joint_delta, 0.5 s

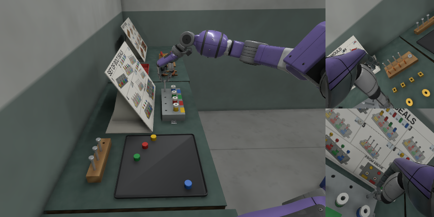R joints 65 77 -20 68 88 -61 -21, 519 -592 103, 3 0 -100, 100 2 3, 4, tips 15 32 124, 16 58 126, 7 45 64, -10 43 56. L joints 132 76 -74 137 78 -88 60, 430 238 232, 0 0 -100, -100 0 0, 96, tips 15 12 123, 21 -106 124, 4 -106 125, -13 -107 122. Torso joints 351. Base. Camera 528 326 516, 0 -84 -54, -100 1 -1

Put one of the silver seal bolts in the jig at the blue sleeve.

R478496501496506521493496t501510497i502489497m500500500r500500500 B500500500
